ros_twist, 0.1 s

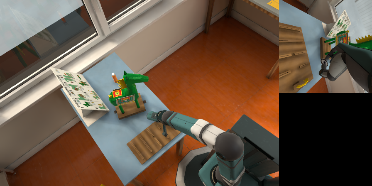R 68 -477 888, -28 -6 -96, 39 -92 -6, 8, tips 17 31 107, 18 63 108, 7 44 67. Base. Camera 338 -94 2108, -23 -42 -88, -71 69 -14

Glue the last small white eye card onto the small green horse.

twist: {linear: {x: -0.007, y: -0.061, z: 0.058}, angular: {x: -0.19, y: 0.44, z: 0.58}}
gripper: {position: 0.000}
thumb: {thumb_x: 0.000, thumb_y: 0.000, thumb_z: 0.000}
index: {index_x: 0.000, index_y: 0.000, index_z: 0.000}
middle: {middle_x: 0.000, middle_y: 0.000, middle_z: 0.000}
cmd_vel: {linear: {x: 0.000, y: 0.000}, angular: {z: 0.00}}
